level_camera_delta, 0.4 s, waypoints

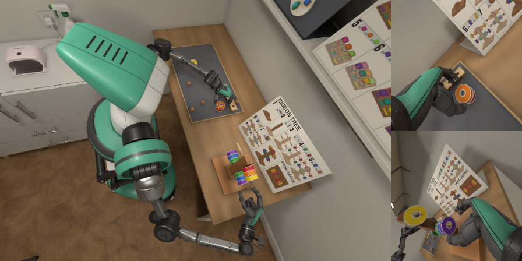R 350 856 106, -32 -4 95, 93 20 32, 61, tips 15 9 124, 23 85 125, 6 85 125, -10 40 66, -22 39 59. L 276 911 630, 0 100 0, -99 0 -10, 61, tips 15 -9 124, 24 -85 125, 6 -84 125, -10 -40 66, -22 -39 60. Base. Camera 1783, 12 90 43, 99 -13 0

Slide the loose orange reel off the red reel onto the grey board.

R500500500501499499499t500500500i501500500m500500500r500500500l500500500 L500524500500501500487t500493500i500507500m500507500r500500500l500500500 B500500500
